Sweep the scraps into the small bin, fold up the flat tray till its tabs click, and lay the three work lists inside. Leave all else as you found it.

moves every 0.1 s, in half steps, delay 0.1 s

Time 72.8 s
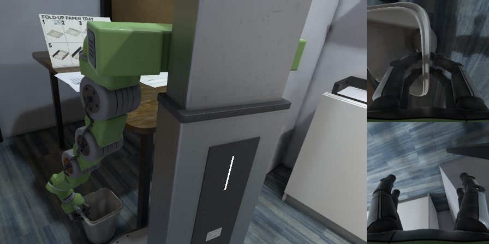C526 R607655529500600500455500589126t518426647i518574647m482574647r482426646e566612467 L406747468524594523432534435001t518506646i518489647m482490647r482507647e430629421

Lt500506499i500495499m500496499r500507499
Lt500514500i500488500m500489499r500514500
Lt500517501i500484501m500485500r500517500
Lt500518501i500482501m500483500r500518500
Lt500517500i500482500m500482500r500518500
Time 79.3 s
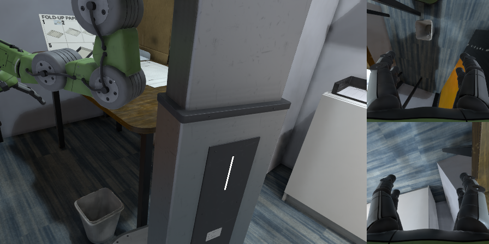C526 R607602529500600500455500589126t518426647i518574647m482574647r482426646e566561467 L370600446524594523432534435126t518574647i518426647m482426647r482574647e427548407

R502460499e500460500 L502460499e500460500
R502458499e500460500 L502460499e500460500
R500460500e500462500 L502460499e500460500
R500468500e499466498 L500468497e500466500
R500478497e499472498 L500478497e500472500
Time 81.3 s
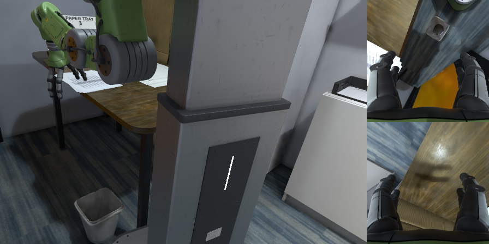C526 R561588548501600499401501513126t518426647i518574647m482574647r482426646e553547474 L401587484511598518475520405126t518574647i518426647m482426647r482574647e444535414

R386494543503430503500 L585496601492458499500
R386494543501432502500 L585496601492458499500
R388494545501432502500 L585496601491460502500
R388496545501432502500 L586496602491460502500
R385496544501430502500 L585496601490460501500
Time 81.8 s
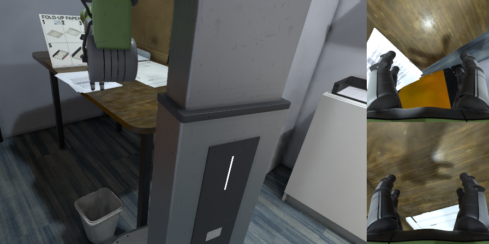C526 R527588562501600500417500445126t518426647i518574647m482574647r482426646e541545489 L426587514503599510516509402126t518574647i518426647m482426647r482574647e449528435

R388494545501432502500 L581496596492460499500
R391494542501434502500 L575496589493464501500
R399494540501438502500 L565496578493468501500
R414494532503446503500 L555496563496474501500
R432494525503458503500 L543494550497480500500
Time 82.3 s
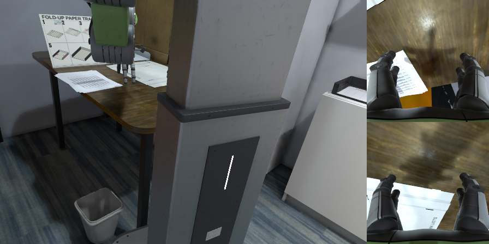C526 R501587572501600499457500409126t518426647i518574647m482574647r482426646e529539500 L444587536500600502544501410126t518574647i518426647m482426647r482574647e454519455

R451494516501470502500 L530496535499484498500
R468494512503480500500 L517496522500490500500
R484496506 L508498509
R494498500501498502500 L501496502
L500498497502498499500
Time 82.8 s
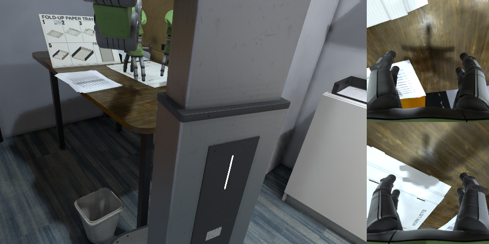C526 R491587576500600500477500403126t518426647i518574647m482574647r482426646e522534506 L450587543500600500553500415126t518574647i518426647m482426647r482574647e457514466

L499498496
L497498497500500500500
L497498497
hold
hold
hold
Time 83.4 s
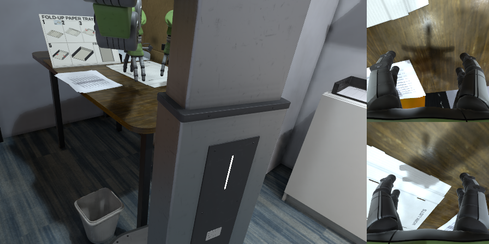C526 R491587576500600500477500403126t518426647i518574647m482574647r482426646e522534506 L450587543500600500553500415126t518574647i518426647m482426647r482574647e457514466

R502496496 L500498494
R500496494 L499496493
hold
L499498496
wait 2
B500497501
B498487506
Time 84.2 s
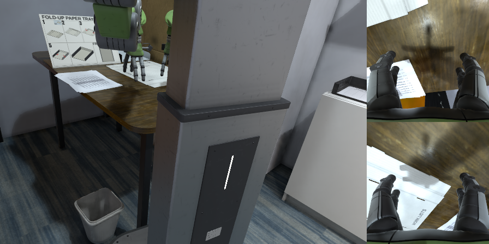C526 R491587576500600500477500403126t518426647i518574647m482574647r482426646e522534505 L450587543500600500553500415126t518574647i518426647m482426647r482574647e456515466

B496474512
B494462518
B494453522
B493447524
B493446525
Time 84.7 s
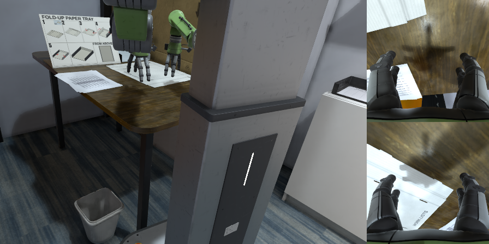C526 R497587580500600500482500402126t518426647i518574647m482574647r482426646e531534511 L457587544500600500557500418126t518574647i518426647m482426647r482574647e468515468

B493449524
B494456521
B495466516
R498496494 B497479510
B500491505
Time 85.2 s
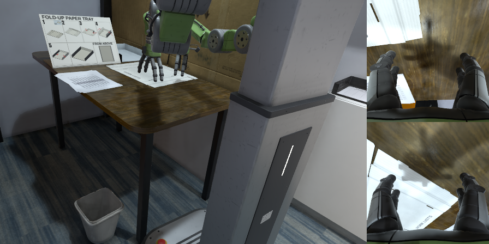C526 R506587588500600500490500401126t518426647i518574647m482574647r482426646e545534521 L470587549500600500564500423126t518574647i518426647m482426647r482574647e486515473

B506492504
B514483509
B522470516
B529460520
B534454523
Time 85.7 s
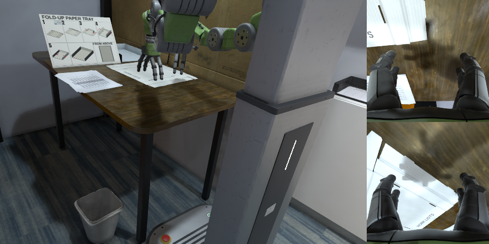C526 R503586594500600501493501400126t518426647i518574647m482574647r482426646e546534530 L468586554501600501566500425126t518574647i518426647m482426647r482574647e488515481

B537452525
B536453525
B532458522
B526466518
B518477513
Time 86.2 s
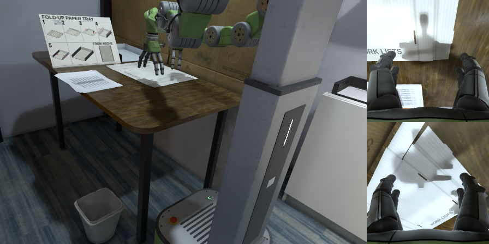C526 R498587620500600500502500400126t518426647i518574647m482574647r482426646e545534558 L465587578500600500572500431126t518574647i518426647m482426647r482574647e491515504

B509488507
hold
hold
hold
hold
